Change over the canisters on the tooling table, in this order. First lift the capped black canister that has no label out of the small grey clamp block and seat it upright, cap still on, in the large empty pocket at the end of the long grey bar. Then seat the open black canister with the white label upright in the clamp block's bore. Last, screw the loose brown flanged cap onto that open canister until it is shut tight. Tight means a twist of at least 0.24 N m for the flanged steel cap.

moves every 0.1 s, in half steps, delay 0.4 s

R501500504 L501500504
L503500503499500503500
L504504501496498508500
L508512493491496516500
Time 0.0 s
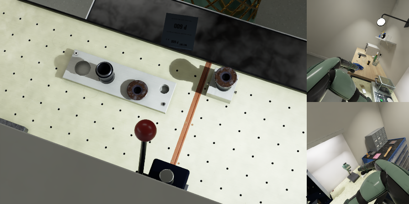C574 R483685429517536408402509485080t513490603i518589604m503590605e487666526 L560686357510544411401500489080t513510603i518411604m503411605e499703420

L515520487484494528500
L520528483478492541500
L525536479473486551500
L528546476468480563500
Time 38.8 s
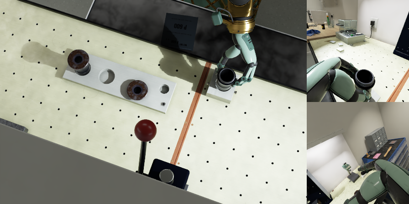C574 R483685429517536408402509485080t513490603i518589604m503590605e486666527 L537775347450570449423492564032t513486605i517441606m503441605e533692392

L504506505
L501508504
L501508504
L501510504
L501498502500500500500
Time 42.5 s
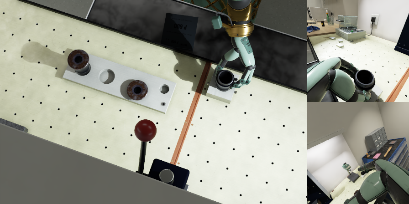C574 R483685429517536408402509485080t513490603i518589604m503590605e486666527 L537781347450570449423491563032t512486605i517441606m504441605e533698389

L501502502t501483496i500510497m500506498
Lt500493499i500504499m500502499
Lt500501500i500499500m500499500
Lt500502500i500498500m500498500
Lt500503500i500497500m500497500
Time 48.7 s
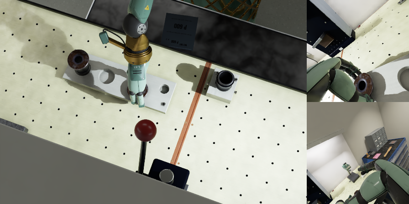C574 R483685429517536408402509485080t513490603i518589604m503590605e487666526 L481788342500600500493500600048t513495605i518435605m503435605e504715408

L504464505500492500500
L502448506500482500500
L504438505500470500500
L508438506500464500500
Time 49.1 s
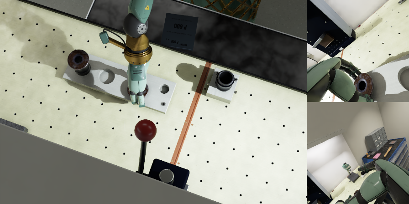C574 R483685429517536408402509485080t513490603i518589604m503590605e487666526 L481787342500600500493500600048t513495605i518435605m503435605e504714408

L515440506499464498500
L530450507499464498500
L543462509500464500500
L549476509500464500500
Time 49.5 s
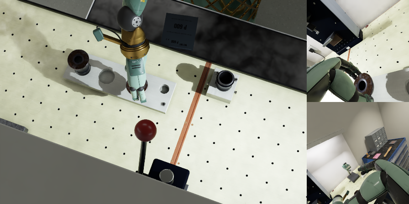C574 R483685429517536408402509485080t513490603i518589604m503590605e487666526 L481775342500600500475500597048t513495605i518435605m503435605e503708410

L549484509500464500500
L556490509500464500500
L565494510499464498500
L569498511499464498500
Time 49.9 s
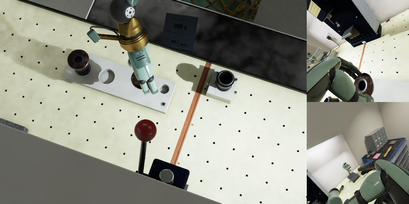C574 R483685429518536408402509485080t513490603i518589604m503590605e487666526 L488766343500600500449500586048t513495605i518435605m503435605e503704411

L573498511500464500500
L575498511500464500500e513492483
L575498511499464498500e516494480
L573498511499464498500e515500480
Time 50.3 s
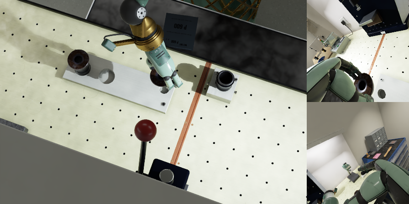C574 R483685429518536408402509485080t513490603i518589604m503590605e487666526 L501764344500600500427500569048t513495605i518435605m503435605e504702411

L573498511500464500500
L571498510500464500500
L566500509499464498500
L552504510499470498500
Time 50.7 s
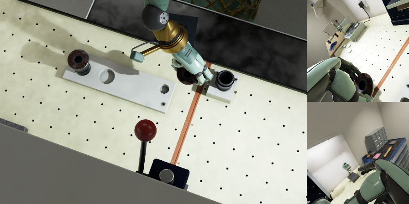C574 R483685429518536408402509485080t513490603i518589604m503590605e487666526 L515764345500600500413500549048t513495605i518435605m503435605e506700409

L537510509500476500500t499483499m501505499
L521522506500482500500
L512528504499488498500
L506518504500494500500
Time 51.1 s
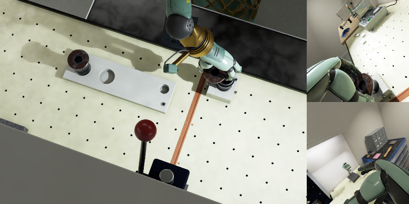C574 R483685429518536408402509485080t513490603i518589604m503590605e487666526 L530764346500600500403500523048t513495605i518435605m503435605e510699405

L501504504500498500500
L502498506t502483499
hold
hold
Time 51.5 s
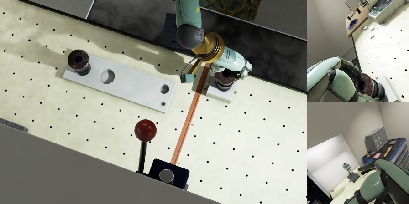C574 R483685429518536408402509485080t513490603i518589604m503590605e487666527 L536770346500600500400500508048t511495605i518435605m503435605e512703401

hold
hold
L501500502
hold
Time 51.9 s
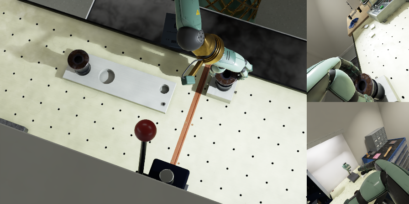C574 R483685429517536408402509485080t513490603i518589604m503590605e487666527 L536770346501600500400501507048t512495605i518435605m503435605e512703401

hold
hold
Le496514499
Le486530503
